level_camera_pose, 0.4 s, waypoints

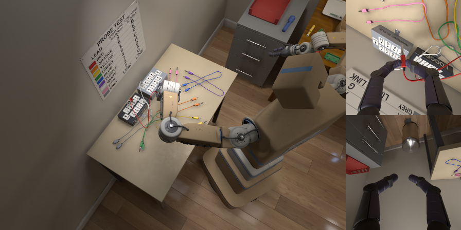R 598 1224 1011, -42 73 53, -79 -1 -62, 24, tips 0 -21 146, 0 20 147. L -106 1227 735, -31 83 46, -15 44 -89, 5, tips 0 11 145, 0 -11 146. Base. Camera 1389, -2 90 43, 100 2 0
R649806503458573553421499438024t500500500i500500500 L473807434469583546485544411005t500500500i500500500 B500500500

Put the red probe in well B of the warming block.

R649806503457573553421499438025 L460801455443573539457513411000t500477488i500533479 B500500499
